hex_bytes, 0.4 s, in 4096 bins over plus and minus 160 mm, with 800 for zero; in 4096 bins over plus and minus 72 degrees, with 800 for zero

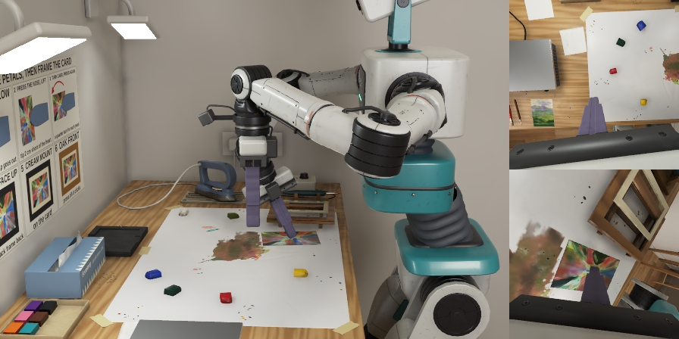R 90 601 1720, 40 91 12, 87 -42 27, 0. L -6 409 1243, 0 100 0, -3 0 100, 0. Base. Camera 617, 0 24 97, 100 1 0

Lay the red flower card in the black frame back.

771A028F47C8809802FFF800800800800800800FFF800800800
